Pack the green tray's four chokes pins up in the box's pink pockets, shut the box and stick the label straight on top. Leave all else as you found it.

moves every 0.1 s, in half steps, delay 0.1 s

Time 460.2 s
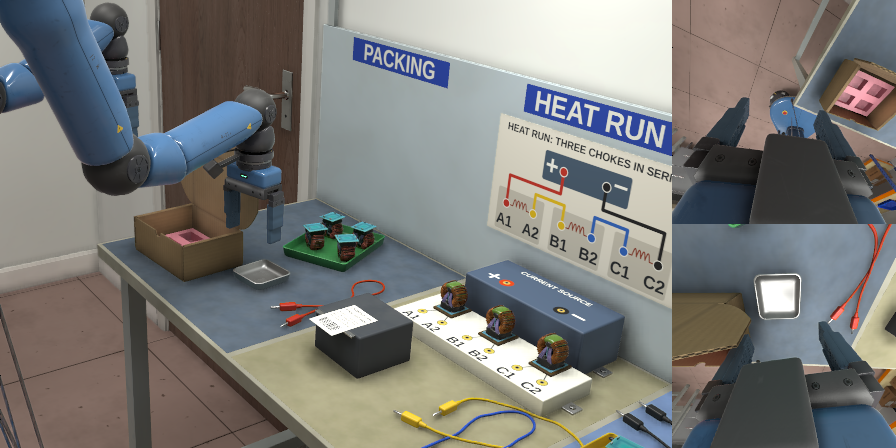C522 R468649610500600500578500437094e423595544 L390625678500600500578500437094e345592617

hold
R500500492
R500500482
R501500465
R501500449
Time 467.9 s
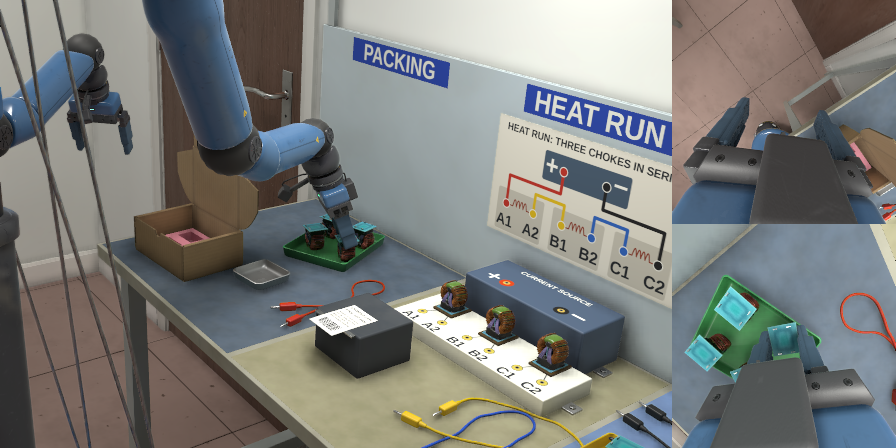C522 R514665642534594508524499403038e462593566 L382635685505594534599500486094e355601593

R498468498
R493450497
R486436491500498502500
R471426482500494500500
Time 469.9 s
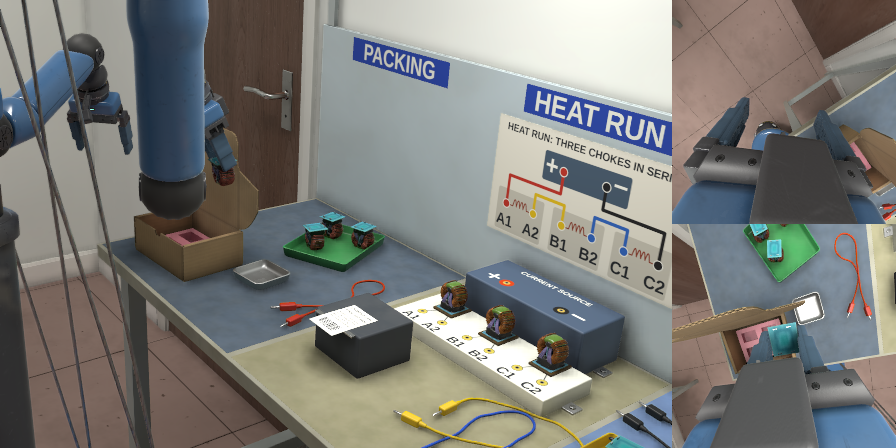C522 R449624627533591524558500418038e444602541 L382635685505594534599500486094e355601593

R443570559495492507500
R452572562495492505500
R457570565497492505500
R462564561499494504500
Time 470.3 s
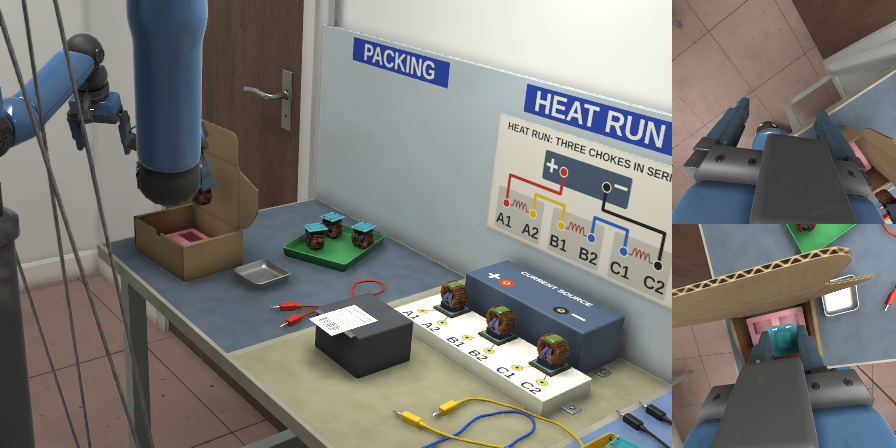C522 R438639640528593522562499422038e441600551 L382635685505594534599500486094e355601593

R467556556498494502500
R477540544
R484524530500498502500
R491512514
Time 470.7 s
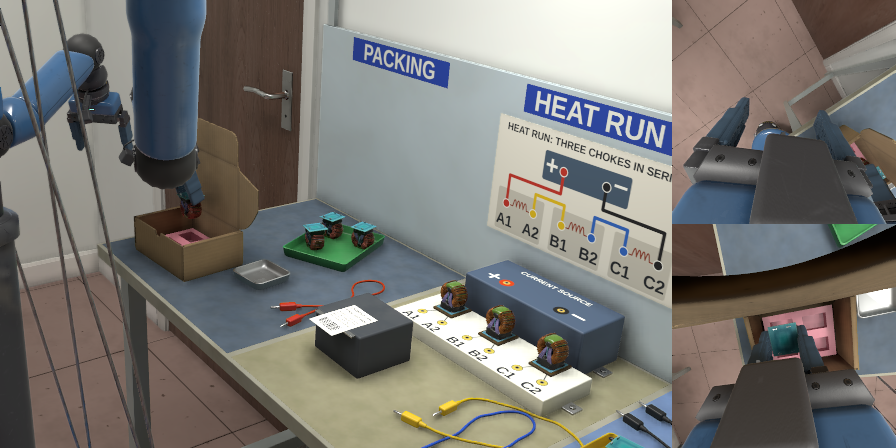C522 R433648650527594522564499424038e438597560 L382635686505594534599500486094e355601593

hold
R500500500
hold
R500500500
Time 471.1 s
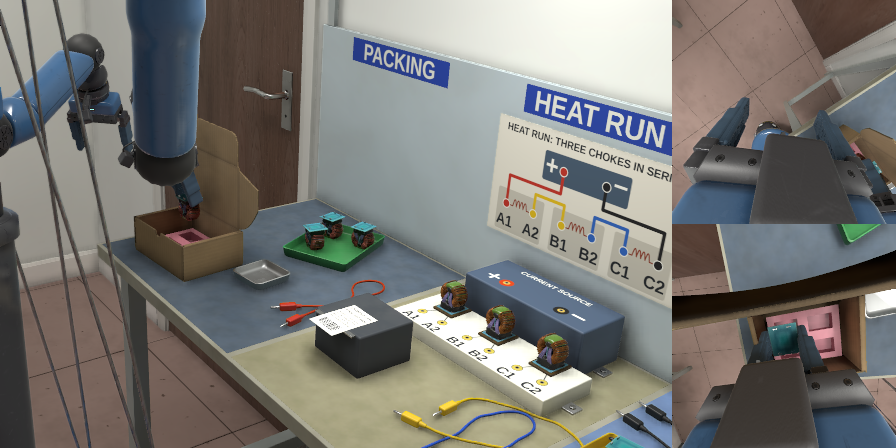C522 R433649650526594522565500424038e438597560 L382635685505594534599500486094e355601593

R500512502
R502526502
R504538501
R502544500
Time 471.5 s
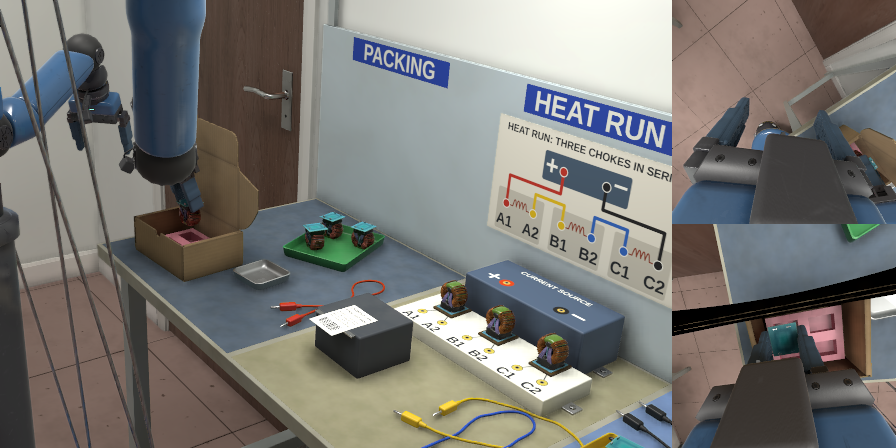C522 R433654651526594522565499424038e438596561 L382635685505594534599500486094e355601593

R500540500
R500532500
R500526500
R500520500500500500510
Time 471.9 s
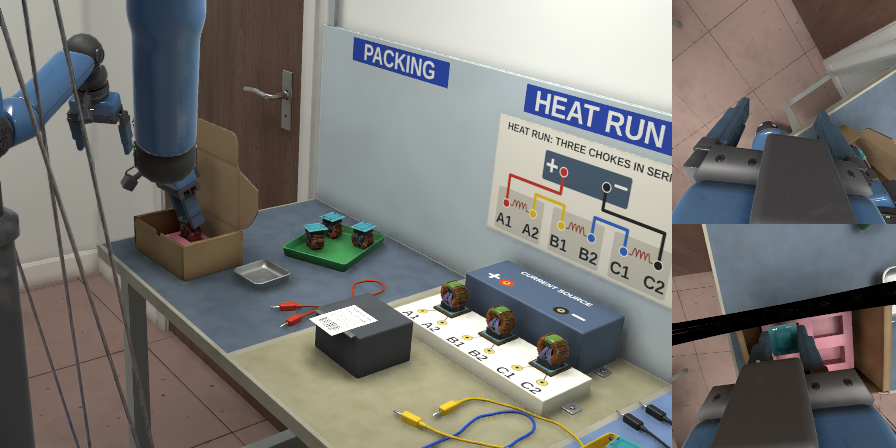C522 R433662651526594522565500424038e438596561 L382635685505594534599500486094e355601593

R500510500
hold
hold
hold
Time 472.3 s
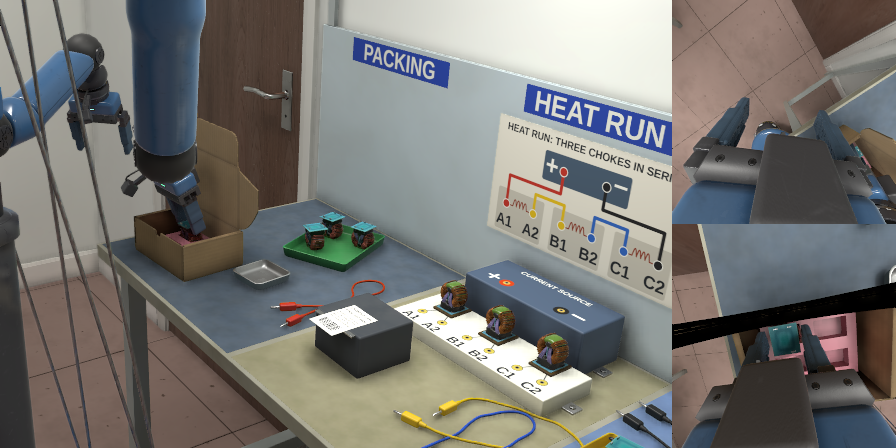C522 R433664651526594522565500424048e438596562 L382635685505594534599500486094e355601593

hold
R500486500
R500468500
R498444498
R497426497502500500506
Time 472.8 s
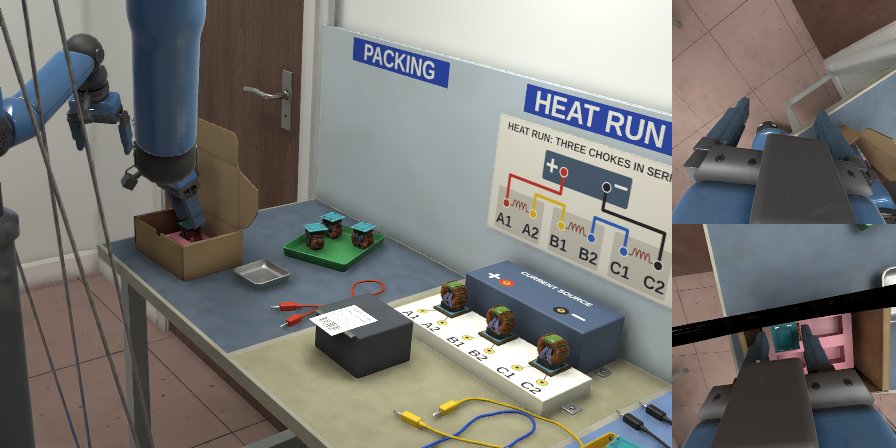C522 R433657651526594522565500424048e438596561 L382635685505594534599500486094e355601593

R494410491504502499500
R491400488506502499500
R492396490507502496500
R496394491509502494500
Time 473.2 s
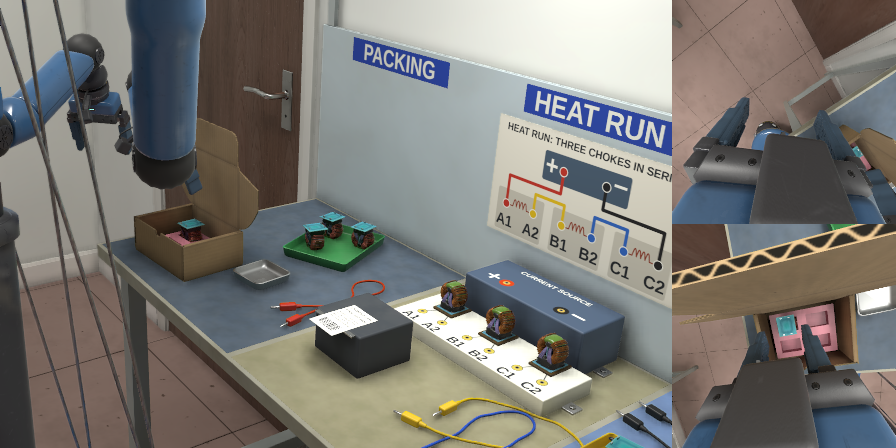C522 R432636649527593526564503423054e438597558 L382635685505594534599500486094e355601593

R503394493511502495500
R510394498511502495500
R524400505511504495500
R537408512509506496500
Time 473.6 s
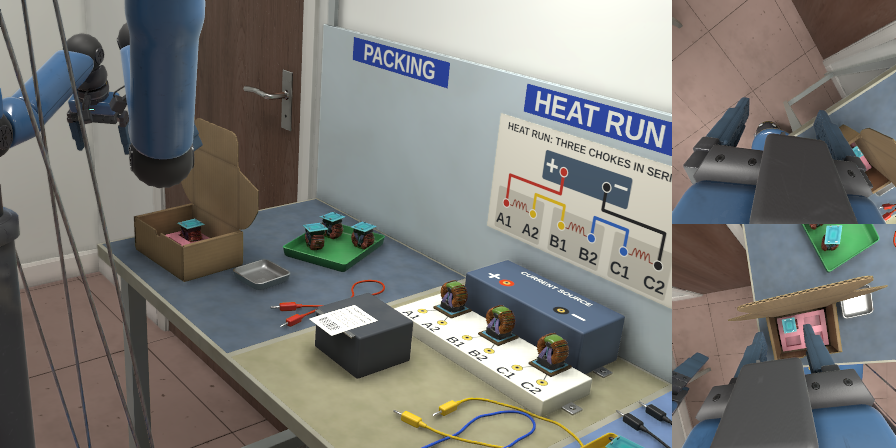C522 R434613648531589534563508423054e437596560 L382635685505594534599500486094e355601593

R553428517505508497500
R567450524502510500500
R582480529498510502500
R593502531495512505500
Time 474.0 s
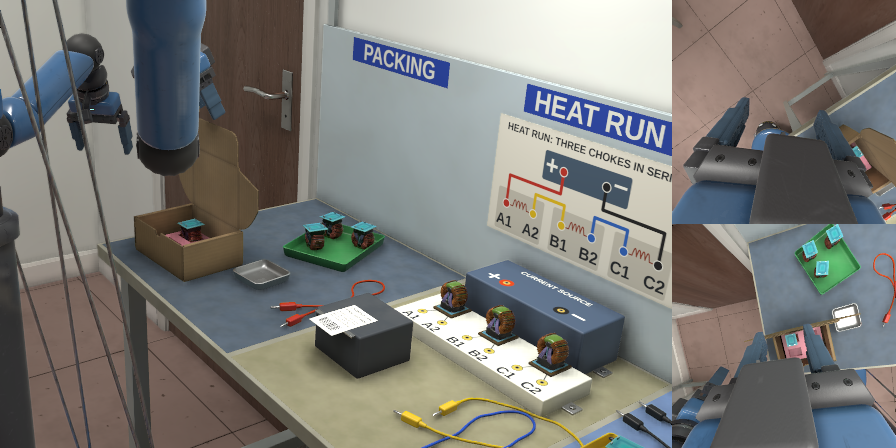C522 R448602653533588533557509419054e440594568 L382635685505594534599500486094e355601593

R594522529493512506500
R592538527492512508500
R585550523490512508500
R582558519490510508500
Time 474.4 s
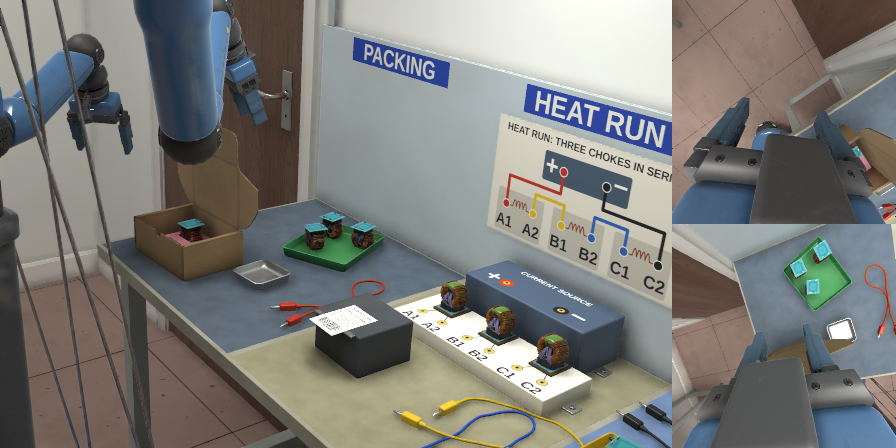C522 R468609659530592524549506413054e448591574 L382635685505594534599500486094e355601593

R577566514492510508500
R573572509492510508500
R566578504491508506500
R561584497493506506500
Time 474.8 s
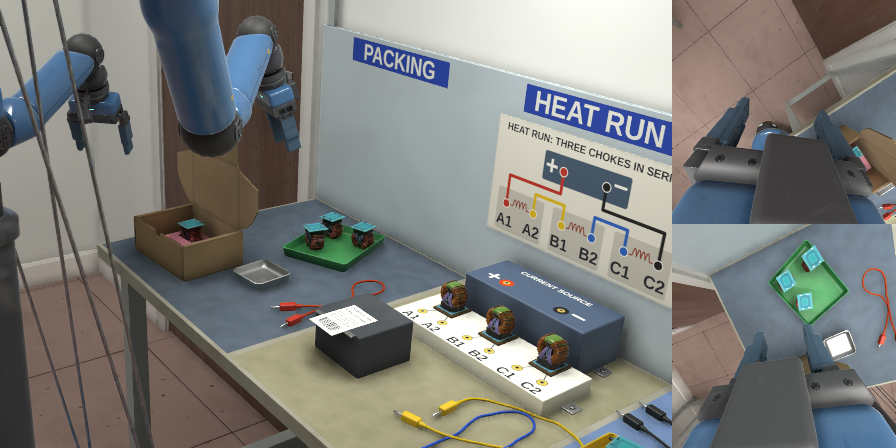C522 R485625661526595515542502409054e455589577 L382635685505594534599500486094e355601593

R551588489496504501500
R543590480
R531586475501498494500
R521576475502496491500
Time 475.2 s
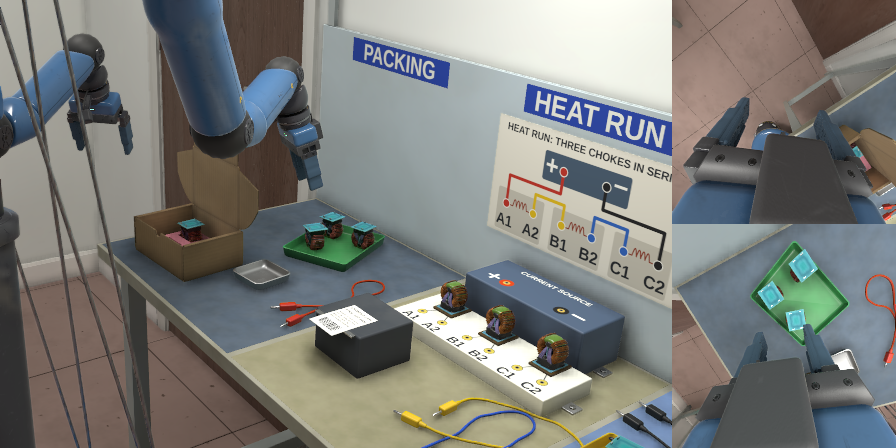C522 R495645658527596512541500409054e458590574 L382635685505594534599500486094e355601593

R514558481502496491500
R507538486503498493500
R503518493
hold
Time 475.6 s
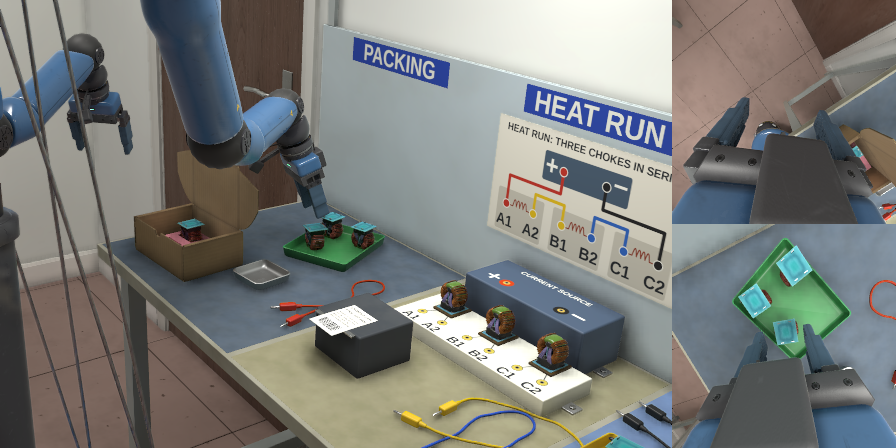C522 R497654655531594514542500409054e457592570 L382635685505594534599500486094e355601593

hold
hold
R500512500
R500526502
R500534502
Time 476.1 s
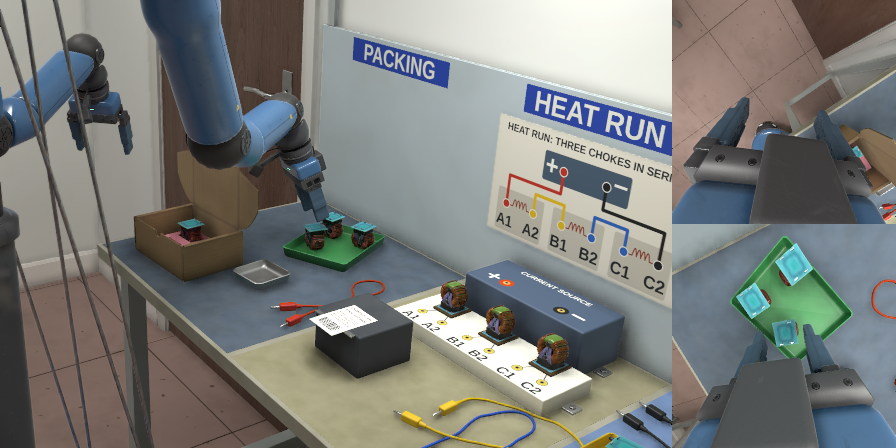C522 R497657655531594514542500409054e458592570 L382635685505594534599500486094e355601593

R500534500
R500532500
R500526500
R500514500
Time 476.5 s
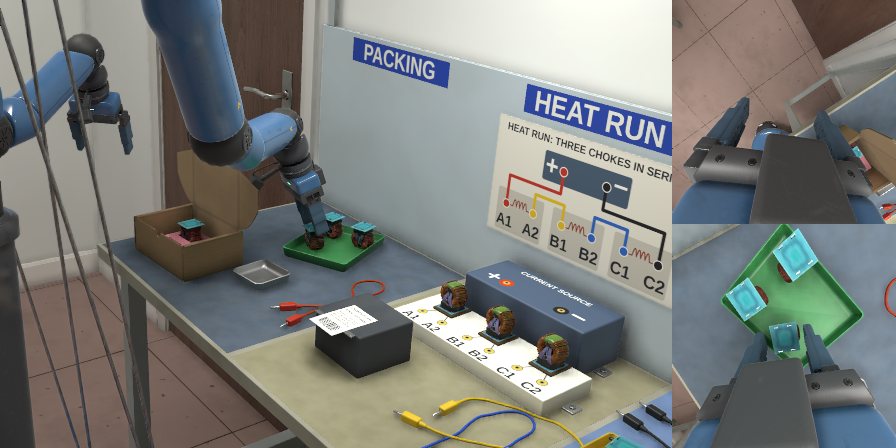C522 R497664655531594514542500409054e458591572 L382635685505594534599500486094e355601593

hold
hold
R500498498500498500494
hold
R500500500
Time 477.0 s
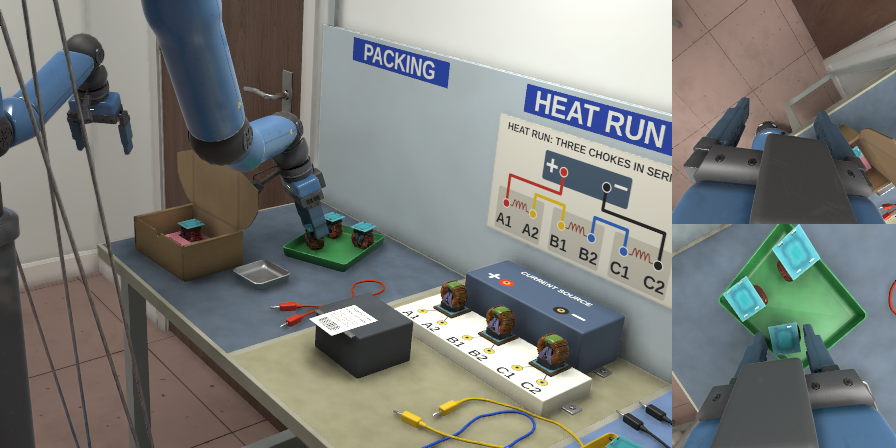C522 R497664655531594514543500410054e458591571 L382635685505594534599500486094e355601593

hold
R500500500500500500494
hold
R500498500500500500494
